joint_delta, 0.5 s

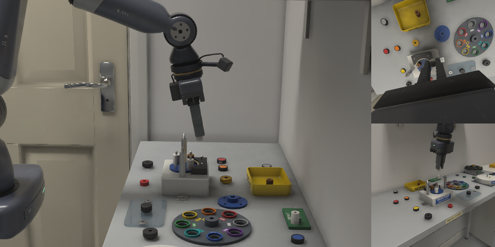R joints -1 28 84 0 57 0, 548 9 1004, 20 0 -98, 2 -100 1, 15. Torso joints 483. Camera 499 -1178 1340, 2 96 -26, 100 -1 1

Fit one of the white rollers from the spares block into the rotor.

R451461625494418544495
